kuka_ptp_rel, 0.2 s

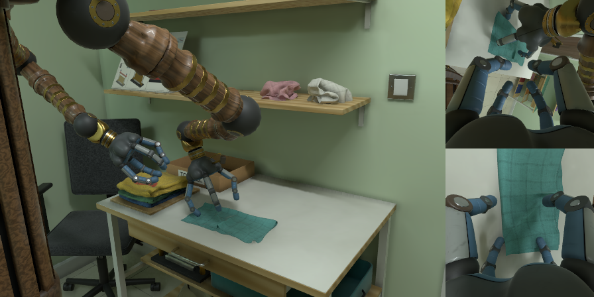R joints 16 57 -99 79 49 -100 -65, 624 -66 41, 0 -42 -91, -71 64 -30, 129, tips 0 -74 179, 74 0 179, 0 75 179, -74 0 179. L joints 59 81 -143 136 -23 -34 -50, 473 56 197, 47 -67 -57, 81 7 58, 54, tips 0 37 179, 37 0 179, 0 -37 179, -37 0 179. Torso joints 453. Base. Camera -358 -874 617, 76 59 -28, 61 -79 -4

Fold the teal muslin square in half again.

R: PTP_REL {A1 0.04, A2 -0.13, A3 -0.09, A4 -0.14, A5 -0.11, A6 0.17, A7 -0.05}
R: GRIP(130.1)
L: GRIP(54.6)
